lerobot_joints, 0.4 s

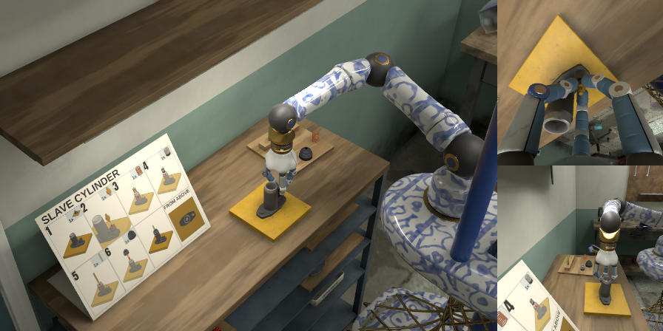R joints 12 73 85 99 107 -83 66, 442 288 71, -1 0 -100, -95 -32 1, 9, tips 0 -11 146, 14 3 146, -8 9 146. Torso joints 538. Camera -470 1300 1381, 53 -52 -67, -70 -72 0
{"j1.pos": 11.7, "j2.pos": 73.0, "j3.pos": 84.9, "j4.pos": 98.8, "j5.pos": 106.9, "j6.pos": -82.8, "j7.pos": 66.2, "grip.pos": 6, "thumb_x.pos": 0.0, "thumb_y.pos": -11.4, "thumb_z.pos": 145.9, "index_x.pos": 13.9, "index_y.pos": 2.9, "index_z.pos": 146.5, "middle_x.pos": -7.7, "middle_y.pos": 8.8, "middle_z.pos": 145.9, "t1.pos": 538.3}

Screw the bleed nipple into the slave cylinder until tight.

{"j1.pos": 12.7, "j2.pos": 73.3, "j3.pos": 85.7, "j4.pos": 99.6, "j5.pos": 106.6, "j6.pos": -82.4, "j7.pos": 60.9, "grip.pos": 3, "thumb_x.pos": 0.0, "thumb_y.pos": -11.4, "thumb_z.pos": 145.9, "index_x.pos": 13.9, "index_y.pos": 3.0, "index_z.pos": 146.5, "middle_x.pos": -7.8, "middle_y.pos": 9.3, "middle_z.pos": 145.9, "t1.pos": 538.3}
